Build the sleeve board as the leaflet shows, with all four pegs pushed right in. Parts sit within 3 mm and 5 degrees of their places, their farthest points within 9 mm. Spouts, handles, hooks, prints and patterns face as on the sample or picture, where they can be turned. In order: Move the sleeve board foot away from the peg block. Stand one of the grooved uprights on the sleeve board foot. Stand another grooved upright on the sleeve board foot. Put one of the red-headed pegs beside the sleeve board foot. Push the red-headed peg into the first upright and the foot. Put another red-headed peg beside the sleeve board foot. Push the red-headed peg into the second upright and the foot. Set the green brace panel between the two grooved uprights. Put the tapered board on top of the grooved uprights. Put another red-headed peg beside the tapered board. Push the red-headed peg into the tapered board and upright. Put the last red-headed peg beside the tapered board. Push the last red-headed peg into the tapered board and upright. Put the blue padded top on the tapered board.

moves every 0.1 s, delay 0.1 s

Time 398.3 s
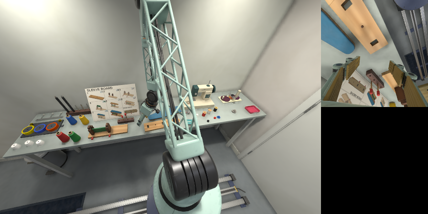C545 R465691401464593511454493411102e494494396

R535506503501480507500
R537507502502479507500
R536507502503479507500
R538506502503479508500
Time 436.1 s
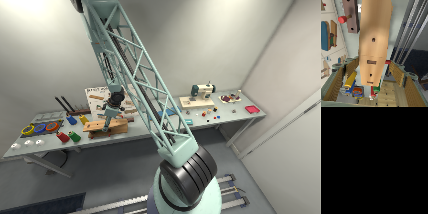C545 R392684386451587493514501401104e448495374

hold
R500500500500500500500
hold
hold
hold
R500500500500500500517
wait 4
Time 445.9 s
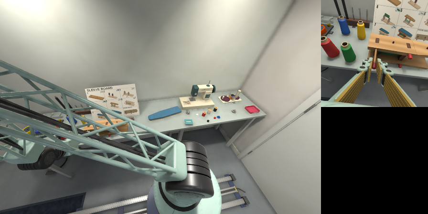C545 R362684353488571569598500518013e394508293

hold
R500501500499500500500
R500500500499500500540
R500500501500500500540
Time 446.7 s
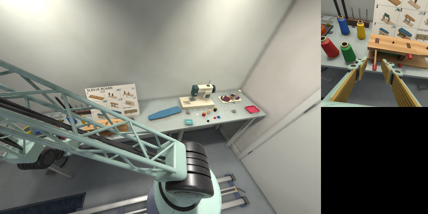C545 R362684354488571569598500517058e394508293

R500490499500500501540
R500483500497502502540
R501478501493506504540
R503481503486513509540
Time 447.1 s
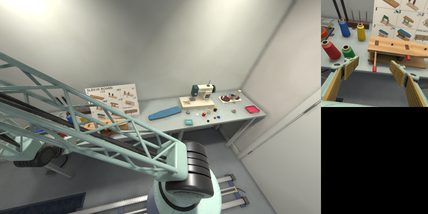C545 R362680354488572568599501516108e397504293

R502488505480519514540
R500494509477522517539
R499496510475524518500
R499496512474526519500
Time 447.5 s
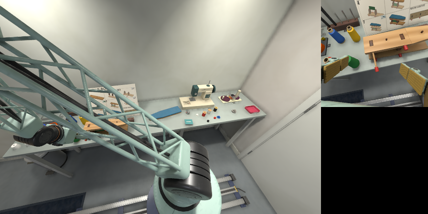C545 R362674356488586549596523483173e410491304

R499497514473527519500
R499499514473527518500
R498501515474527517500
R496504517474527517500
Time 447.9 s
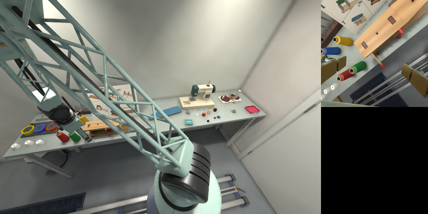C545 R362673361479595525575531442176e422485322

R496507517474527517500
R496511518475526516500
R495513518476525515500
R496511515481519512500
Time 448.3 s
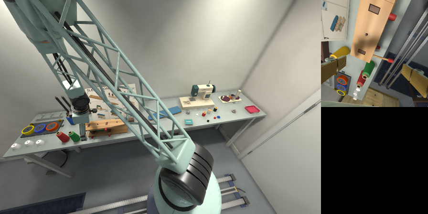C545 R360676368463593502536517408176e429488342

R498507511487513508500
R498503506493507505500
hold
hold
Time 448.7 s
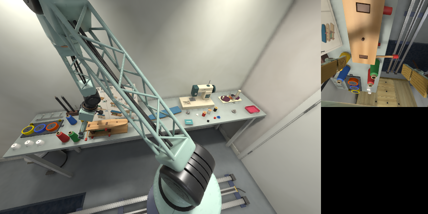C545 R359679373451587493514500401176e431494354

hold
R500493500
R500486500
R501482499
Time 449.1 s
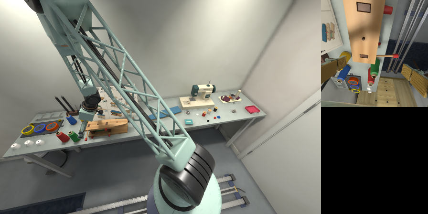C545 R359677373450586493514500401176e431494355

R500485500
R500491500
hold
hold
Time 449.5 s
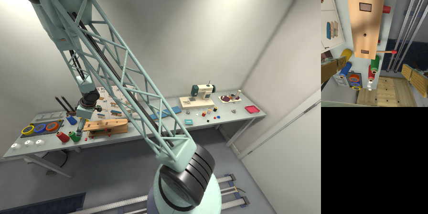C545 R359672373450587493514500401176e435489352

R500500500
R500499500501499500460
R500500498504496498460
R501501494507492496460
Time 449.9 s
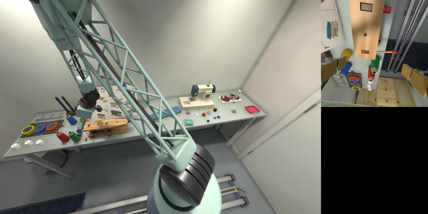C545 R359672373451587493516501401171e435489352

R501501490514486492460
R502501488520480488460
R501499485524476486460
R502499486525475485460
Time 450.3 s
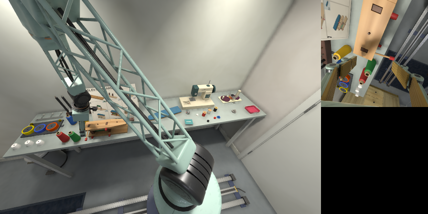C545 R359672369462593503541519411114e431486343

R502499487521479487460
R502499491516484490460
R502501493513486491471
R502501491513485490500
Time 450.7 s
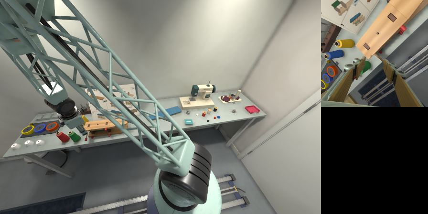C545 R360672364475595520569532435057e426484328

R502500488517481487500
R502499486521476484500
R502499484523474481500
R502499484524474480500
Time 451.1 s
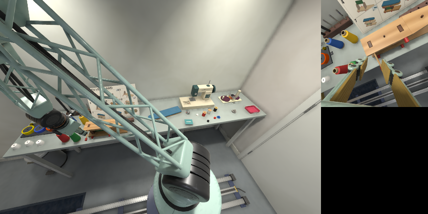C545 R361671359484591538591529469049e419485316

R502499484522475481500
R501499485520478483500
R501499489515484487500
R500500493510491491500
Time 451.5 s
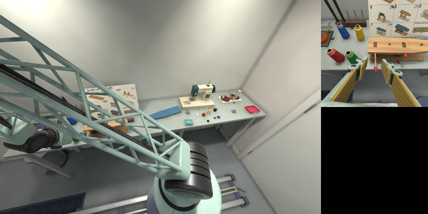C545 R361671352489580559599507510049e409491298

R501500498505496496500
R500501499501499499500
hold
hold
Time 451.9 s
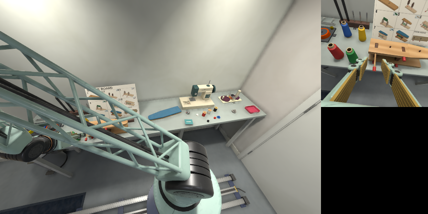C545 R362671351489576564599500516049e406493293

R500500500
hold
R501503501501500500500
R502509503503499500500
R502517504505497500500
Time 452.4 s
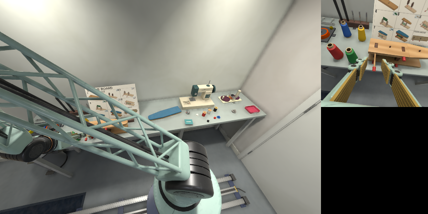C545 R362672352489576564599500516049e406494294

R502524506508496501500
R502527505507497501500
R500525503504498501500
R500518501502499501500
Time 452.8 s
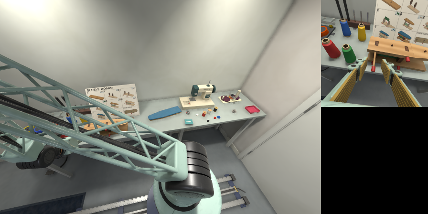C545 R363680354486571570598499520049e397505293

R500513499
R501508499
hold
R500500500
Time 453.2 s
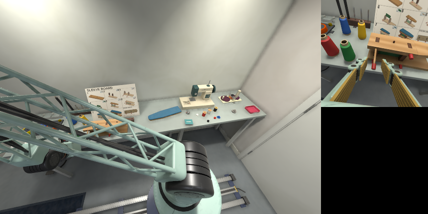C545 R363687354485569571598500521049e392511292

hold
R500500500500500500460
R500500500500500500460
R500500500500500500460
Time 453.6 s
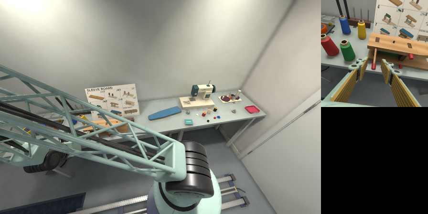C545 R363687354485569571598500521042e392511292

R500500500500500500465
hold
hold
hold
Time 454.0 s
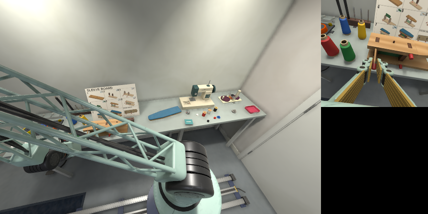C545 R363687354485569571598500521013e392511292

R500499500499500500500
R499498501498501499500
R499497501496503499500
R498496502494504498500
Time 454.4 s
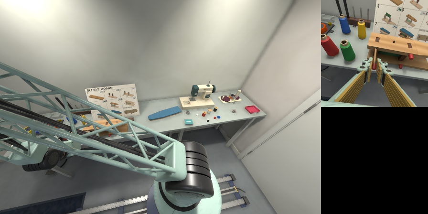C545 R362686354486571569598499520013e393510293

R498496501493504499500
R497496501494503500500
R498497500
R499499500
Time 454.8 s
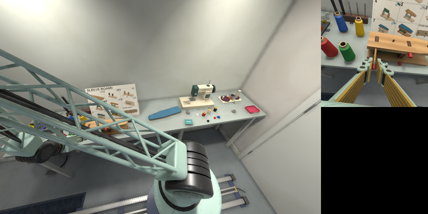C545 R362685354491576564599499514013e397505297

hold
hold
R499497500
R499495502
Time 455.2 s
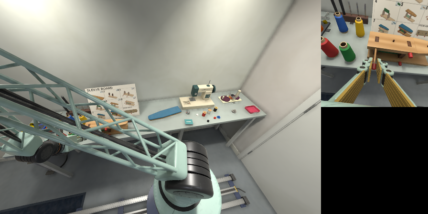C545 R361684354491577564599500514013e397505297

R498496504500502500500
R497498505500503500500
R499500501500501500500
R501500498501498501500
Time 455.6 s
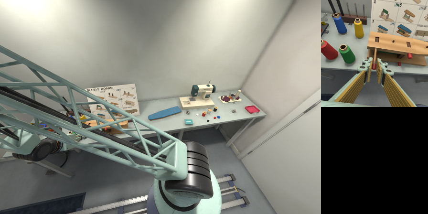C545 R360683356493577563599499511013e398504298

R502499497
hold
hold
hold
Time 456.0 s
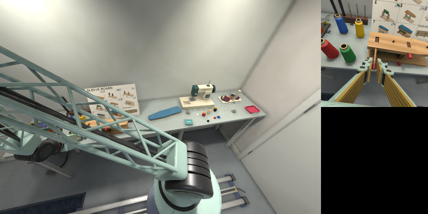C545 R361683355491577564599500514013e398504297

R499500498
R499500496500501500500
R498500494500502500500
R498501494
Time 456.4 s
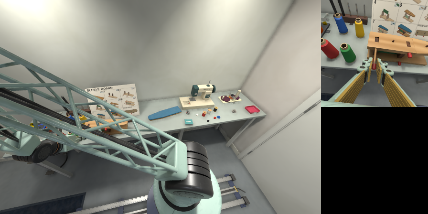C545 R361683354492577564599500512013e398504296

hold
R500500499500500500500
hold
hold
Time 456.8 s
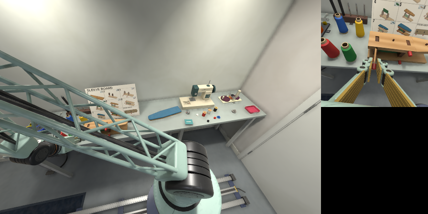C545 R360683353493576564599500511013e397505295

R502499501500499500500
R503498501500498500500
R502498502
R500499503
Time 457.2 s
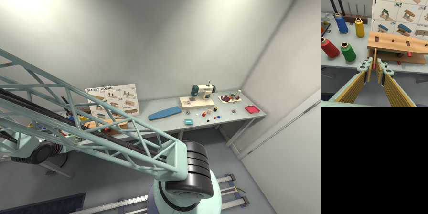C545 R361683353492577564599500513013e398504295

R499500505
R499500506
R498500506500502500500
R498500505500503500500
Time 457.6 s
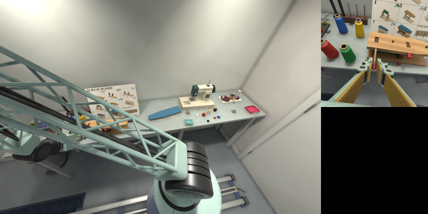C545 R361683355492577564599500513013e398504297

R499500501500501500500
R501500498500498500500
R502500497
hold
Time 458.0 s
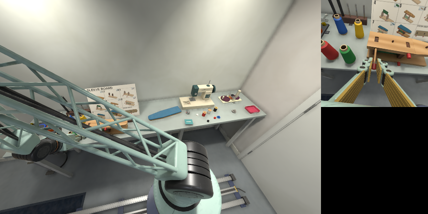C545 R361683355492577564599500512013e398504297

hold
hold
R498500499500501500500
R496501498500502500500
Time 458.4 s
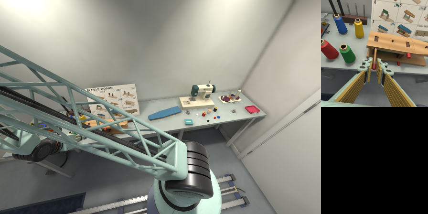C545 R361683355493577564599500512013e398504297

R496502497500502500500
R497502497500502500500
R498500498
hold
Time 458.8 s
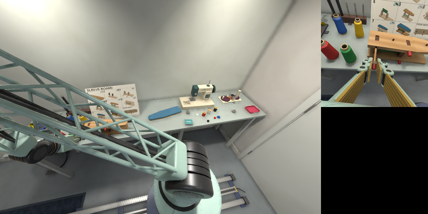C545 R359683354494577564600500509013e397505296

hold
hold
R499501502501501501500
R499501504
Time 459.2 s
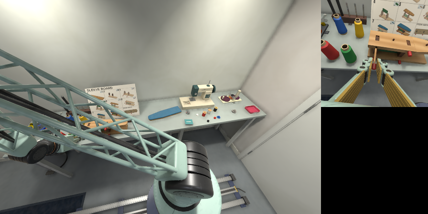C545 R359683354494577564600500509013e397505296

R499501505
R500500505
R500500505
R500500505
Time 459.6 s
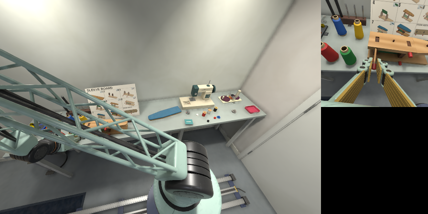C545 R359683356494576564600500508013e397506297

R499500506500502500500
R498500506500503500500
R499500502500501500500
R501500497501499500500
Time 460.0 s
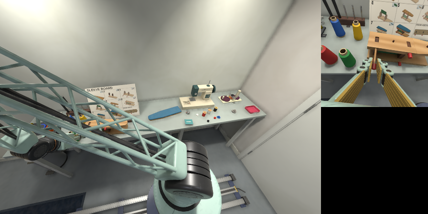C545 R358684358496577564600500506013e397506299

hold
R500500499500499500500
hold
R500499500
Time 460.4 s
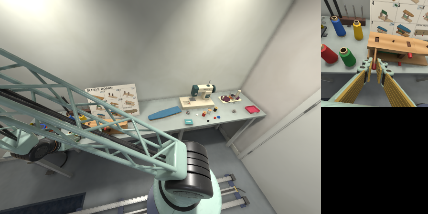C545 R358684357495576564600500507013e396506298

hold
hold
R499500498
R499500495500501500500
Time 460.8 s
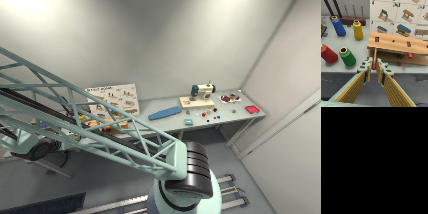C545 R358683357495577564600500507013e397506298

R499499494
R499499495
R499499497500500500500
hold
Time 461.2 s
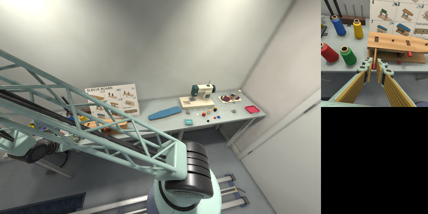C545 R358683355496577564600500506013e396506297

hold
R499500500
hold
hold
R501498498501497500500
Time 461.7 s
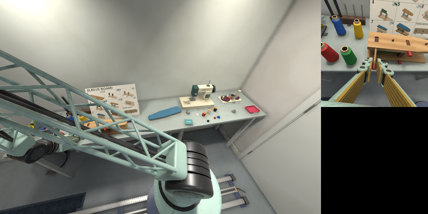C545 R358683355496577564600500506013e396506296

R502497497501496500500
R502497499500497500500
R501499503
R500500505
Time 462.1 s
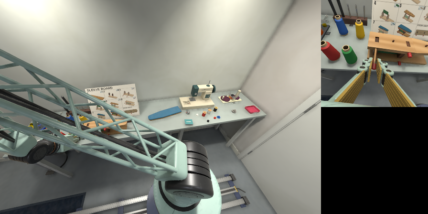C545 R358682355493576564599500510013e397505296

R499500505
R498500506501502500500
R498500506501503500500
R499500502500501500500
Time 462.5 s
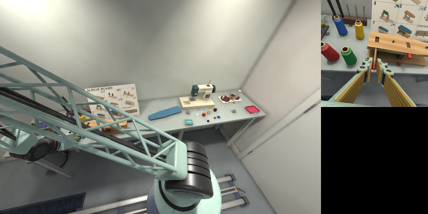C545 R358682357494577564600500509013e397505298

R501500498500498500500
R502499497
hold
hold
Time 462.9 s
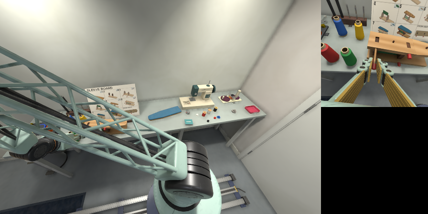C545 R358683357494577564600500509013e397505298

hold
R499501498
R498502496501501501500
R498502494
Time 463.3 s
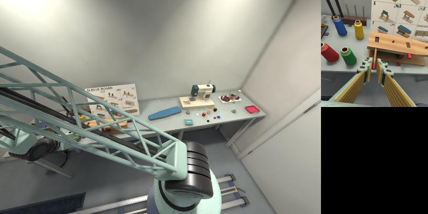C545 R358682357495577564600499509013e397505298

R498502495500501500500
R499501497
hold
hold
